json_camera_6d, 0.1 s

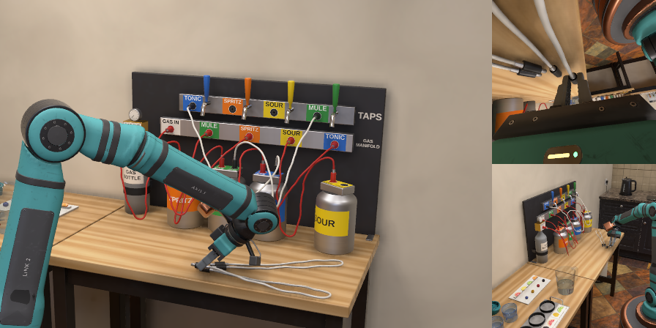R -112 263 1716, -67 63 40, -35 21 -91, 14. Camera 1493, 3 -97 -24
{"arm": {"position": [-0.112, 0.263, 1.716], "rotation": [0.658, 0.749, -0.073, -0.347, 0.215, -0.913], "gripper": 0.014}}

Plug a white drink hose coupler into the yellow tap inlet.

{"arm": {"position": [-0.106, 0.210, 1.711], "rotation": [0.648, 0.751, -0.131, -0.421, 0.209, -0.883], "gripper": 0.000}}
